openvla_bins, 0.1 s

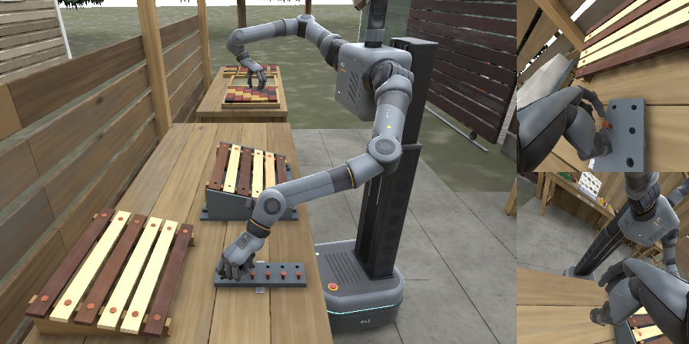R -11 -422 1678, 1 89 46, 87 22 -44, 43, tips 17 17 124, 26 77 125, 6 76 125, -15 77 121. L -56 279 928, 1 88 47, 78 -30 54, 10, tips 17 -28 107, 26 -65 109, 6 -44 75, -13 -40 66. Base. Camera 702, -1 -88 -47

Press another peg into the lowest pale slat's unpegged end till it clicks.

128 128 128 128 128 128 113 128 128 128 128 128 128 128 128 128 128 128 128 128 128 128 128 128 128 26 128 128 128 128 128 128 128 128 128 128 128 128 128 128 128
